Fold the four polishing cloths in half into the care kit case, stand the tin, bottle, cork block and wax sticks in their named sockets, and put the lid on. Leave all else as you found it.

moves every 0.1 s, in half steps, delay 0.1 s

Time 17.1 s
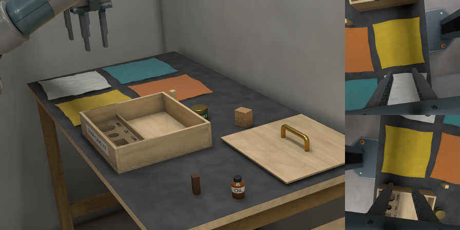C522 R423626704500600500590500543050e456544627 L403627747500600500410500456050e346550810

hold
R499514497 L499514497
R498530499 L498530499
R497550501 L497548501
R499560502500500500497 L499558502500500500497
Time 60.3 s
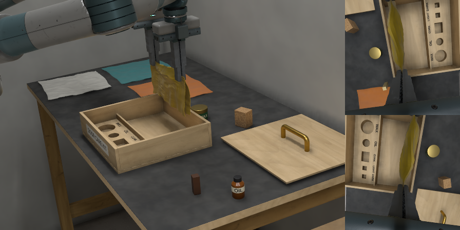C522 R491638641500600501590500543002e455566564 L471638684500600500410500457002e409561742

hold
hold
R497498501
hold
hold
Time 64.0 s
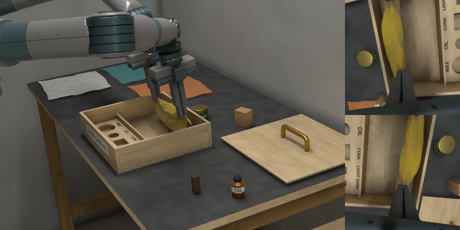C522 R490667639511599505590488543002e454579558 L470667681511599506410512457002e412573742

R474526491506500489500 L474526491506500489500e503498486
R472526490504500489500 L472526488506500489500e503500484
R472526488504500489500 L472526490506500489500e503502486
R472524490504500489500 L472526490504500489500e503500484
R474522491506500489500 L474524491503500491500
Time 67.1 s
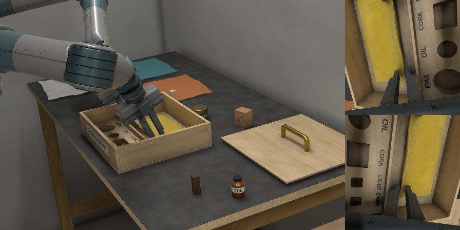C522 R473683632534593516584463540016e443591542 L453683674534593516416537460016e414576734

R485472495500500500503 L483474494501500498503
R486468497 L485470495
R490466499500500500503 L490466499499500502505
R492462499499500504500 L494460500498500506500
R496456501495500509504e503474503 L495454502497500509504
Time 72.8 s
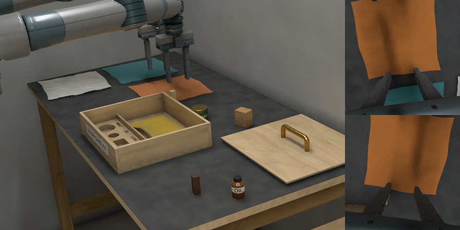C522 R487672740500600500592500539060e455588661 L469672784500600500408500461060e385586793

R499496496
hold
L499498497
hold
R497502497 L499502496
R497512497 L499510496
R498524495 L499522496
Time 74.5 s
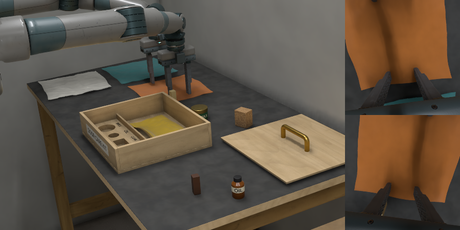C522 R488687739500600500593500538060e454598662 L470686783500600500407500462060e387595791

hold
L497502497
hold
hold
R499502497500500500495 L497502497500500500495
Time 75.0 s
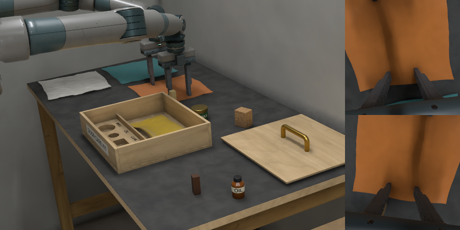C522 R488688739500600500593500538060e454598663 L470688783500600500407500462060e388595790

hold
R499502497
hold
R499502497500500500497 L499502497500500500497
hold
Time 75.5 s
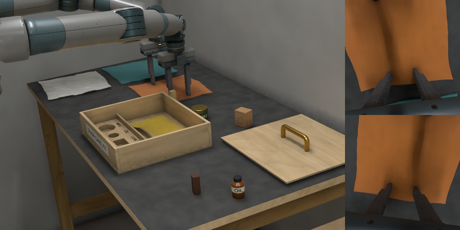C522 R488688739500600500593500538053e454599663 L470688783500600500407500462053e388595790

R499502497500500500495 L499502497500500500495
hold
R497502497502500501497 L499502497500500500497
hold
hold
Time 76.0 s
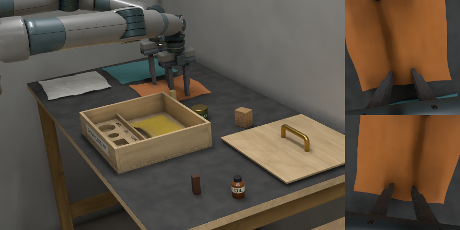C522 R488688739500600500593500538046e454599663 L470688783500600501407500462046e388595790

R499502497500500500500
R499502497500500500496 L497502497498500499496
hold
hold
hold
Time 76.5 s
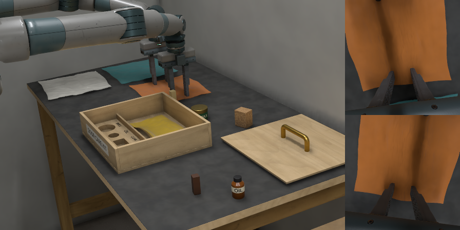C522 R488688739500600500593500538042e454599663 L470688783500600500407500462042e388596790

R499502497500500500496 L499502497500500500496
hold
R497502497500500500496 L498502499500500500496
hold
R497502497500500500496 L496502499500500500496
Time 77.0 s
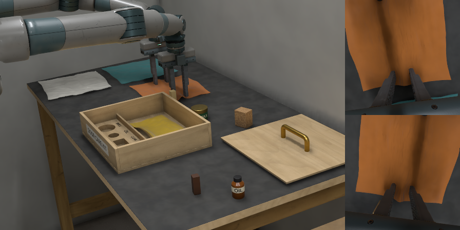C522 R488688739500600500593500538035e454599663 L470688783500600500407500463035e388596790

hold
R499502497500500500496 L497502497500500500496
hold
R499502497500500500496 L499502497500500500496
hold
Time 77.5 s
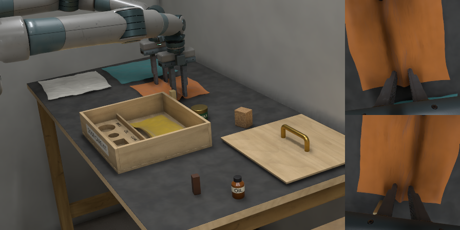C522 R488688739500600500593500538025e454599663 L470688783500600500407500463025e388596790

R499502497500500500496 L498502499500500500496
hold
R499502497502500501496 L498502499500500500496
hold
R498502495500500500496 L499502497500500500497
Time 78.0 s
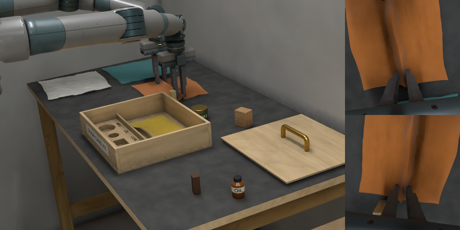C522 R488688739500600500592500538018e454599663 L470688783500600500407500463018e388596790

hold
R497502497500500500496 L496502499500500500495
hold
R499502497
hold
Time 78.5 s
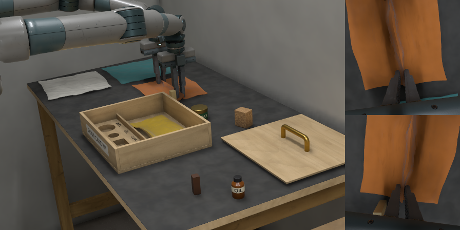C522 R488688739500600500592500538011e454599663 L470688783500600500407500463011e388596790

R499502497500500500497 L496502499500498500497
hold
L499502497500500500503
hold
R499502497500502500497 L499502497500500500497
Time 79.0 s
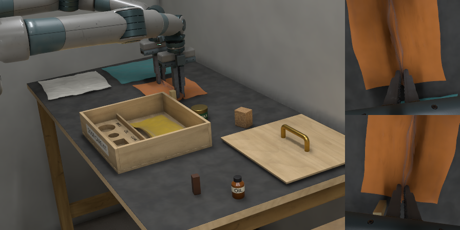C522 R488688739500600500592500538007e454599663 L470688783500600500407500462008e388596791

hold
R499502497500500500504
L496502499500500500504
R499502497500500500495 L496502499500500500495
hold
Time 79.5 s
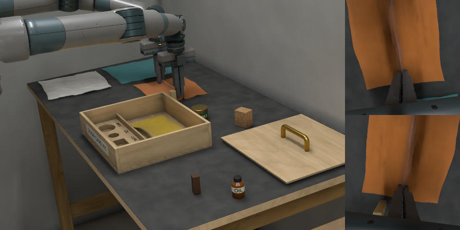C522 R488688739500600500592500538003e454599663 L470688783500600500407500462003e388596790

hold
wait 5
R499492497 L498490499
R499480497 L498480499
R498466499 L497466501
R496454499 L496454501
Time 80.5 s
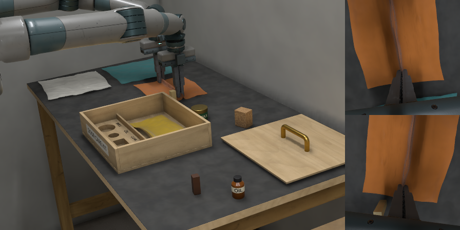C522 R488686739500600500593500538002e454598663 L470686783500600500407500462002e388595791

R496446499 L496446501
R496444499 L496444501
R498442499 L496444499
R496442499 L498440499e504468495
R496438499e495464502 L498436499
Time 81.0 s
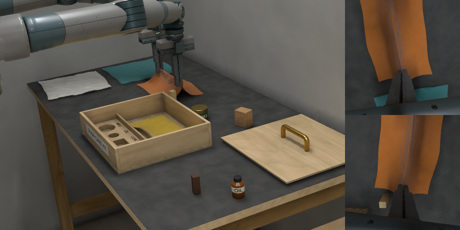C522 R488675739500600500593500538002e455592662 L469675783501600500407501462002e386590793

R497432497 L496430499
R498424495 L497424497
R498420495 L498420495
R498418495 L496420494
R496420492500498500500 L496420494
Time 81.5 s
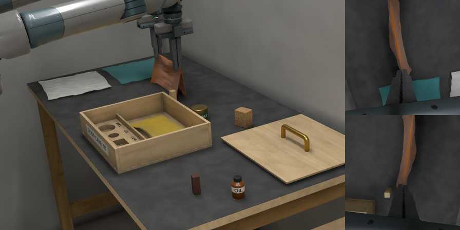C522 R487660739500600500593500538002e455582660 L469660783501600500407501462002e385581793

R496426492 L496426494
R497434490 L497432490499498502500
R499442478 L497442478
R500448464 L498448463e509470480
R501452437 L499452438
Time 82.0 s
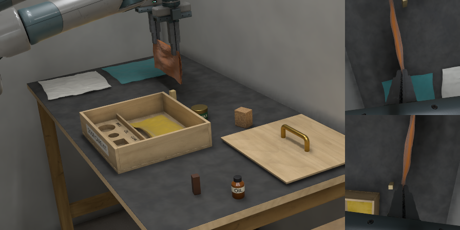C522 R487646737500600500592500538002e455574658 L469646781500600500408500461002e384573793

R500456415501498503500 L500454415
R504460393 L500458392500498500500
R506464383499498502500 L502464382
R506472381e522474391 L502474382500498500500e534480453
R505480385 L503482384
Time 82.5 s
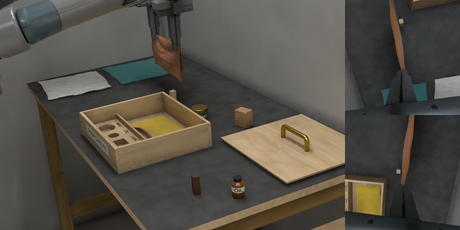C522 R489637718500600501592499539002e461566639 L470637762500600500408500461002e387567787

R503490391499498502500 L503490391500498500500
R504496393 L504496393
R506500394 L504500393e537496445
R507502392498498499500 L503502391500498500500
R505504389 L504502389
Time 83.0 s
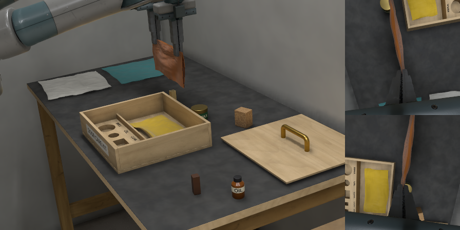C522 R490636695500600501592500540002e465563615 L471636738500600500408500460002e394564777

R506504388 L502504386
R507504386499498502500e491508401 L503504384498498499500e540506429
R508504388499498502500e487508404 L504506387e537504426
R507506390e484510407 L505504391498498499500
R506504394e482512413 L503506395500498500500
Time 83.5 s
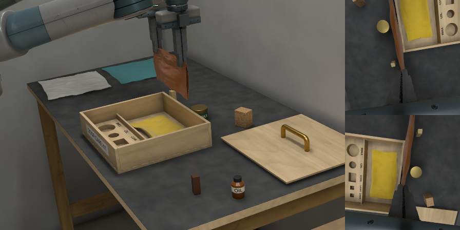C522 R493637670500600501591500542002e463564592 L473637713500600500409500458002e402563763

R506506400498498499500 L503506401
R505504408 L503506408500498500500
R504504417 L502504416
R503502427 L501504426
R501502439 L501502439
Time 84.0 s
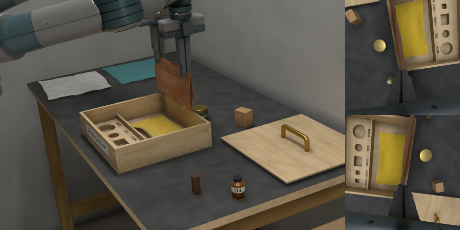C522 R495639649500600500590500543002e459567573 L474638692499600500410499457002e408564748

R500502451500498500500 L500502451
R500500470 L500500470
hold
L496498499
hold
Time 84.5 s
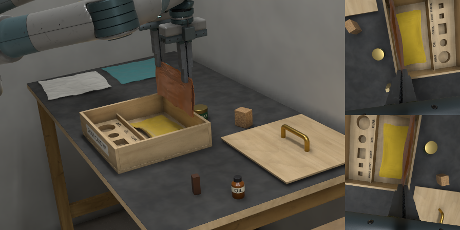C522 R495639641500600501590500543002e456569565 L475639684499600500409500457002e411565740

hold
L496498501501498498500
hold
hold
R497496503
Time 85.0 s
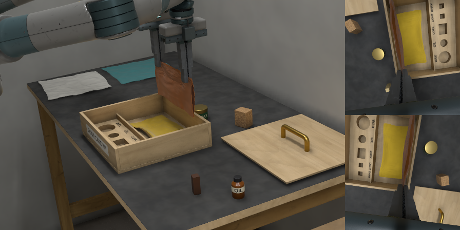C522 R495639641500600500590500543002e456569565 L475639684500600500410500457002e410565740

hold
hold
L497498501
hold
hold
hold
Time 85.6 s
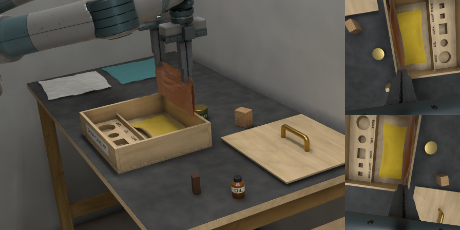C522 R495639642500600500590500543002e456569566 L475639684500600500410500457002e410565740

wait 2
R497510503 L497508501e502506494
R497522503 L497522501e504512495
R499536504 L499536504e506522496
R499544502 L499544504e508528496
R499550502 L501550504
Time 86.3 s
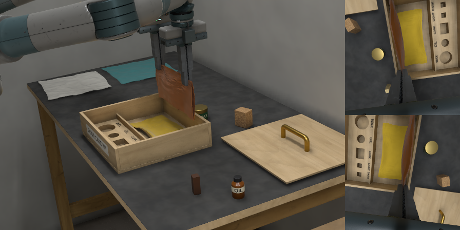C522 R495642642500600500590500543002e456570566 L475642684500600501410500457002e411566740

R499550502 L499552504
R499550502e507518509 L499550502
R499546504 L497546501
R495540502501500498500 L496538501
R492534499501500496500 L490534499501500496500
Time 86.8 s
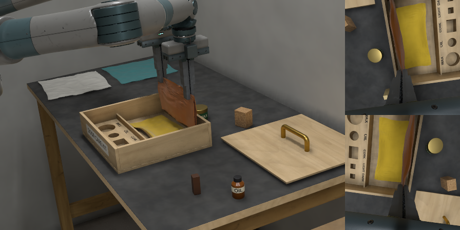C522 R496654642500600500590500543002e458574567 L476653685500600500410500457002e412573741

R485528495502500494500 L486530497502500494500
R481526493505500493500 L481526493503500491500
R477524492506500489500 L477524492503500491500e499496504
R476526489506500489500 L476524491504500489500e499494502
R474524489506500489500 L474524491504500489500
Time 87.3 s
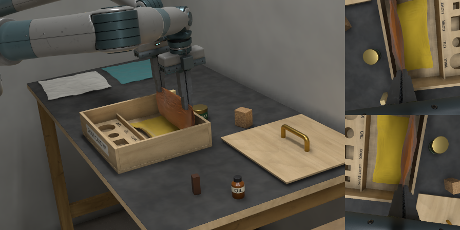C522 R494661641504600502590495543002e456578563 L473661684504600502410505457002e412575742

R474524491506500489500 L474526491504500489500
R474524491504500489500 L474526491506500489500
R474526491504500489500 L476526491506500489500
R474528489504500489500 L474526489506500489500
R474528489506500489500 L474528489504500489500
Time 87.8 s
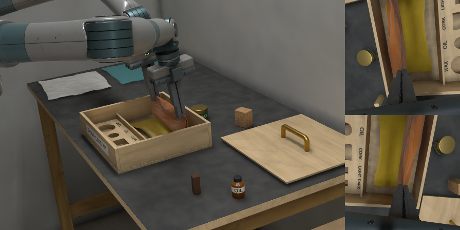C522 R489667639512599506589486543002e453581556 L468667681512599506411514457002e412573743

R472526488506500489500 L472528488504500489500
R472524490506500489500 L472526490504500489500
R472524490504500489500 L472524490506500489500
R474524491504500489500 L472524490505500491500
R472522490504500489500 L472524488505500491500
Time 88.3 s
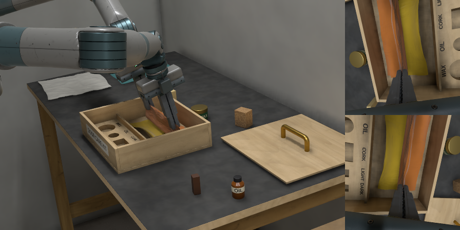C522 R483673636520597510588477542002e449585550 L463673679521597510412523458002e412573741

R472522488506500489500 L472522488504500489500e504498476
R470522489506500489500 L471520487504500489500e504498476
R471522487506500489500 L470520489504500489500
R470520489504500489500 L470520489506500489500
R474518489503500491500 L472518490506500489500
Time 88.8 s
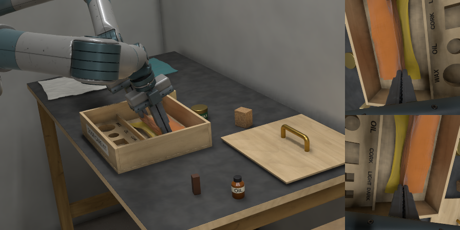C522 R478678634528595514586469541002e446589544 L458678676528595513414531459002e413572737

R477514492503500491500 L476516491505500491500
R481510493 L481510493503500492500e505522493
R486506497503500497500 L488506498
L494502500
hold
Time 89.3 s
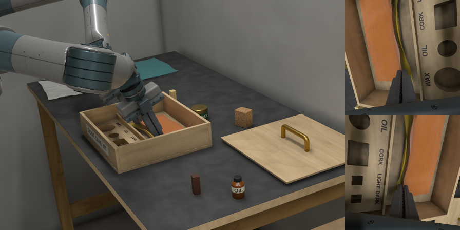C522 R474682631533593516584463540002e443592541 L453682674534593516416537460002e414575734

hold
hold
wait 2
R497496501499500497500 L497498503
hold
hold
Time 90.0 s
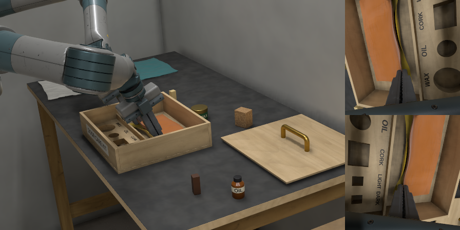C522 R473682631533593516584463540002e443592541 L453682674534593516416537460002e414575734

hold
hold
R497498501500500500510 L497498501500500500510
R497498501500500500506 L497498501500500500506
hold
hold
